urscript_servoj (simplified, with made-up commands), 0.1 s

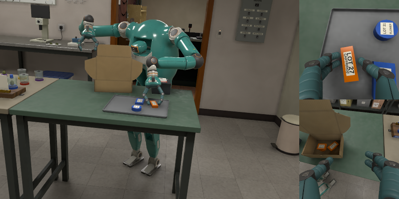R joints 54 73 -21 123 -95 72 -78, 477 -192 1061, 45 46 -76, 71 -71 0, 78, tips 0 -48 145, 12 47 147, -12 47 147. L joints 48 61 -39 97 -141 88 -20, 545 406 844, 34 35 -87, 55 -83 -12, 43, tips 0 30 145, 12 -30 147, -12 -30 147. Torso joints 471. Base. Camera 1744 1161 1334, -79 -52 -32, -57 82 7
right: servoj([0.9380, 1.2799, -0.3625, 2.1475, -1.6657, 1.2549, -1.3558])
right: rq_move(98)
right: set_thumb([0.000, -0.048, 0.145])
right: set_index([0.012, 0.047, 0.147])
right: set_middle([-0.012, 0.047, 0.147])
left: servoj([0.8404, 1.0582, -0.6777, 1.6876, -2.4529, 1.5320, -0.3564])
left: rq_move(169)
left: set_thumb([0.000, 0.030, 0.145])
left: set_index([0.012, -0.030, 0.147])
left: set_middle([-0.012, -0.030, 0.147])
set_torso([0.471])
set_base([0.000, 0.000, 0.0000])

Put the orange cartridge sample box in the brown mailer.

right: servoj([0.9423, 1.2795, -0.3622, 2.1478, -1.6655, 1.2573, -1.3539])
right: rq_move(97)
left: servoj([0.8432, 1.0568, -0.6814, 1.6842, -2.4515, 1.5376, -0.3589])
left: rq_move(204)
left: set_thumb([0.000, 0.019, 0.145])
left: set_index([0.012, -0.018, 0.147])
left: set_middle([-0.012, -0.018, 0.147])
